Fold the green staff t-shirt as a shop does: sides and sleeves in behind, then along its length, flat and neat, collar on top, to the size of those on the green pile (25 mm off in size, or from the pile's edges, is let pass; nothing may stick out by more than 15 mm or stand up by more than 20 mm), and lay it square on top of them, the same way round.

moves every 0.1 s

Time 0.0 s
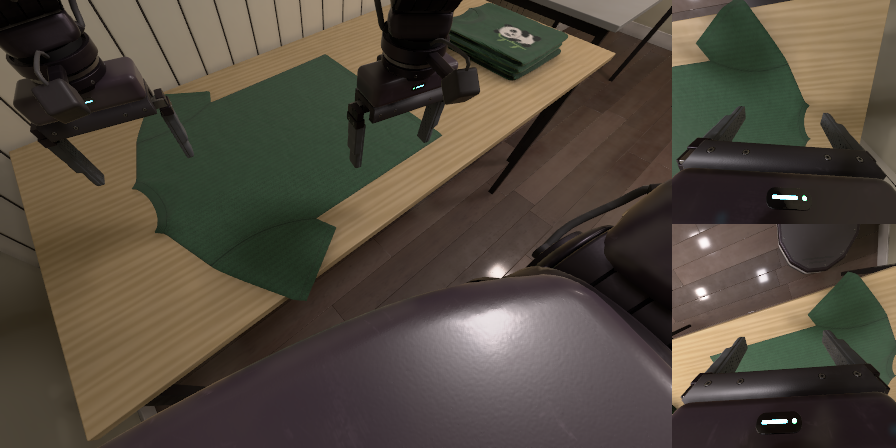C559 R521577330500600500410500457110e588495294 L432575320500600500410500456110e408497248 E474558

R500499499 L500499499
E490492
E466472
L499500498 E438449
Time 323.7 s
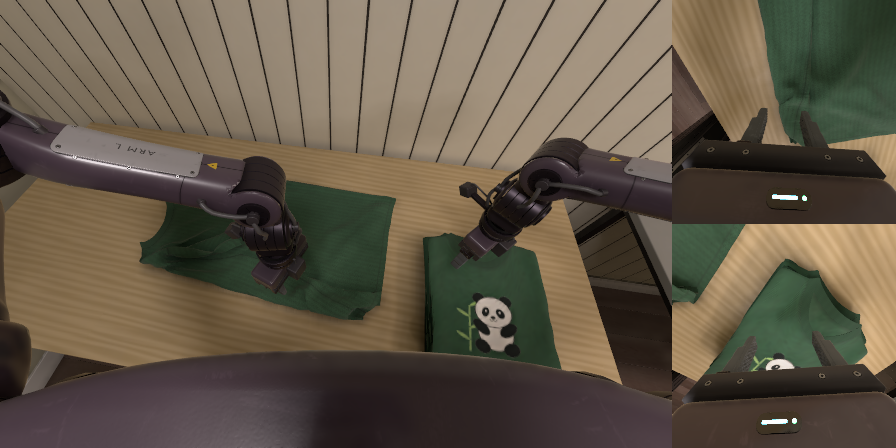C558 R578649319501600505582496558080e624548268 L474647305500600500550500587047e407545301 E500558

R508499463498512501503 L480497505500504500500
R507499464498512501500 L481497505501504500500
R506499464498511500504 L481497505501504500500
R505499464498511500500 L480497505500504500500
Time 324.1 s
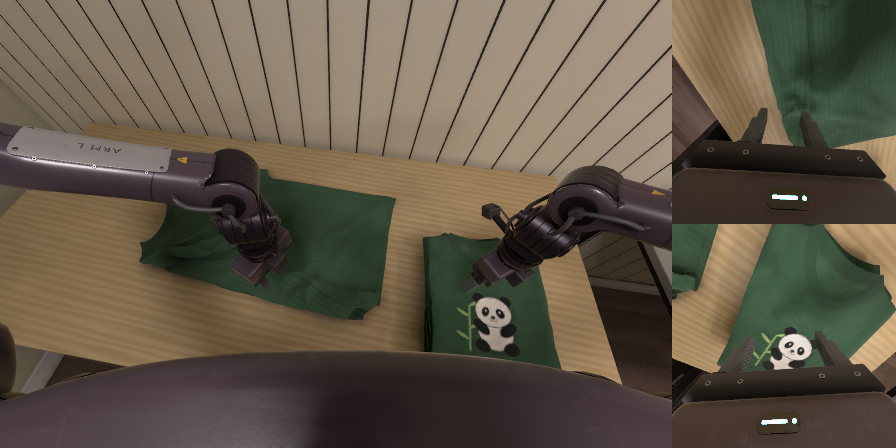C558 R581649303500600502591499542087e629550254 L465646308501600500555499583047e400543297 E500558

R505499466499511500504 L479498506500505500500e488493490
R504499468499510500500 L479498506500505500500e487493489
R503499469499510500504 L479497506500505500500
R502499471499510500500 L478497506500504501500
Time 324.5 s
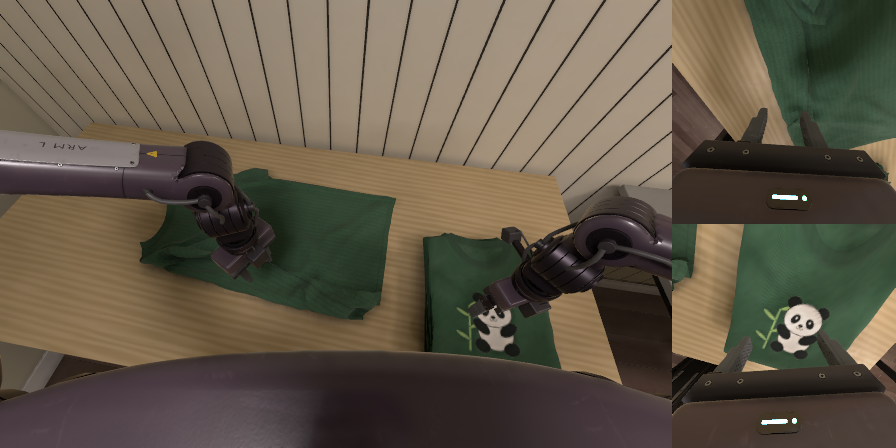C558 R583649289500600501596500527095e631551240 L456645311501600500561500579047e393541291 E500558

R501499473500509500500 L477497506500504501500
R499501474500508500500 L477497506500505500500
R499501474500508500504 L478497506500505500500
R499502474500509500500 L479497506500505500500
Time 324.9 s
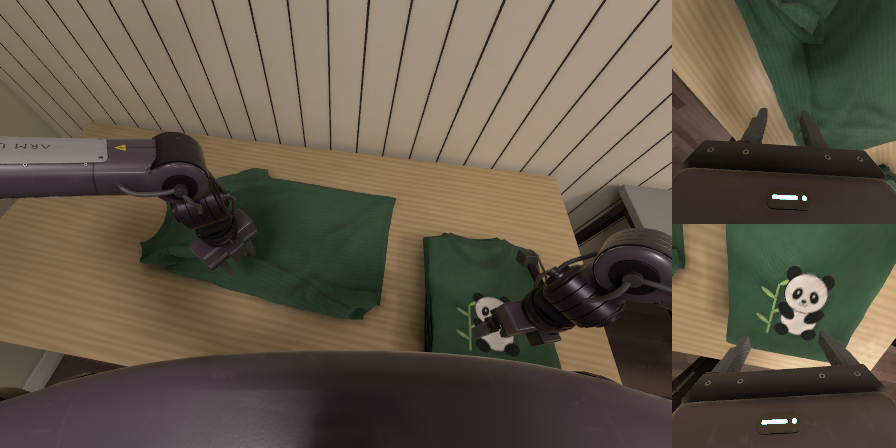C558 R583649278500600500599500514099e631551228 L447644314500600500567500574047e388540286 E500558

R499504474500509500500 L479497506500505500500
R498505473500508500500 L479497506500505500500
R498505473500508500504e494499474 L480498506501505500500
R498506474500509500500e493499474 L481498505501504500500
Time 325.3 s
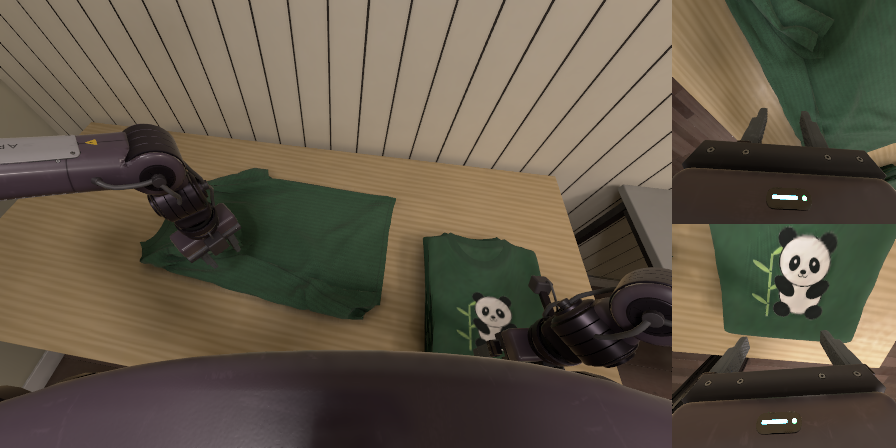C558 R583651266500600500600500500103e628551216 L438643317500600500572500569047e383540280 E500558

R498507475500508500500e492499476 L483498504500504500500e492505491
R499507476500508500500e490499473 L484498505500504500500
R499507478500507500503e483512463 L485498504500503500500
R498506480500506500500e476522456 L487497504500503500500
